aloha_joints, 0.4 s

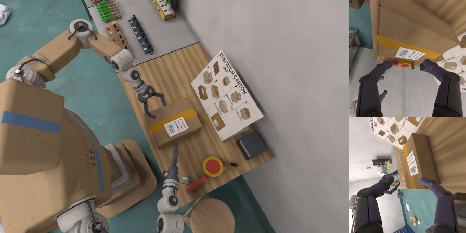R joints 37 71 -64 130 -14 -14 -115, 390 -177 219, 55 69 -47, -29 -37 -88, 58, tips 0 -38 146, 0 37 147. L joints 84 34 -94 105 -44 -8 -3, 435 61 191, 24 -59 -77, 93 38 0, 68, tips 0 43 146, 0 -42 147. Torso joints 535. Base. Camera 274 -295 1133, 21 28 -94, 86 -51 4
[1.461, 0.601, -1.644, 1.832, -0.763, -0.134, -0.058, 0.54, 0.000, 0.043, 0.146, 0.000, -0.042, 0.147, 0.645, 1.238, -1.109, 2.271, -0.252, -0.244, -2.016, 0.46, 0.000, -0.038, 0.146, 0.000, 0.037, 0.147, 0.535, 0.000, 0.000, 0.000]

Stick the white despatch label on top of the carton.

[1.557, 0.841, -1.611, 1.916, -0.895, 0.014, -0.084, 0.55, 0.000, 0.043, 0.146, 0.000, -0.043, 0.147, 0.644, 1.238, -1.109, 2.270, -0.252, -0.244, -2.015, 0.47, 0.000, -0.038, 0.146, 0.000, 0.038, 0.147, 0.535, 0.000, 0.000, 0.000]
